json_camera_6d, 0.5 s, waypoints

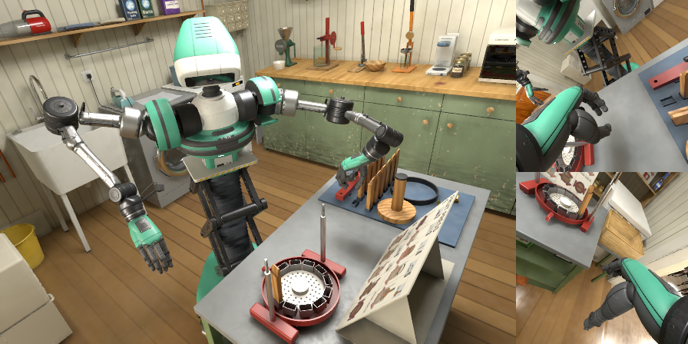R -302 256 959, 10 86 50, 65 32 -68, 96, tips 15 -12 123, 21 105 125, 4 106 125, -12 107 122, -28 104 102. L 326 47 1084, 7 91 42, 88 14 -46, 23, tips 15 -28 124, 24 -66 125, 6 -66 125, -10 -40 66, -21 -39 60. Base. Camera 808, -10 -86 -50
{"right": {"position": [-0.302, 0.256, 0.959], "rotation": [0.751, -0.393, 0.531, 0.653, 0.323, -0.685], "gripper": 0.096, "thumb": [0.015, -0.012, 0.123], "index": [0.021, 0.105, 0.125], "middle": [0.004, 0.106, 0.125], "ring": [-0.012, 0.107, 0.122], "little": [-0.028, 0.104, 0.102]}, "left": {"position": [0.326, 0.047, 1.084], "rotation": [0.473, -0.396, 0.787, 0.879, 0.144, -0.455], "gripper": 0.023, "thumb": [0.015, -0.028, 0.124], "index": [0.024, -0.066, 0.125], "middle": [0.006, -0.066, 0.125], "ring": [-0.010, -0.040, 0.066], "little": [-0.021, -0.039, 0.060]}, "base": [0.000, 0.000, 0.000]}

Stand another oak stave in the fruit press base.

{"right": {"position": [-0.302, 0.255, 0.959], "rotation": [0.751, -0.393, 0.531, 0.654, 0.323, -0.685], "gripper": 0.096, "thumb": [0.015, -0.012, 0.123], "index": [0.021, 0.105, 0.125], "middle": [0.004, 0.106, 0.125], "ring": [-0.013, 0.107, 0.122], "little": [-0.028, 0.104, 0.102]}, "left": {"position": [0.424, -0.003, 1.151], "rotation": [0.633, -0.434, 0.642, 0.769, 0.250, -0.589], "gripper": 0.023, "thumb": [0.015, -0.027, 0.124], "index": [0.024, -0.066, 0.125], "middle": [0.006, -0.066, 0.125], "ring": [-0.010, -0.040, 0.066], "little": [-0.021, -0.039, 0.060]}, "base": [0.000, 0.000, 0.000]}
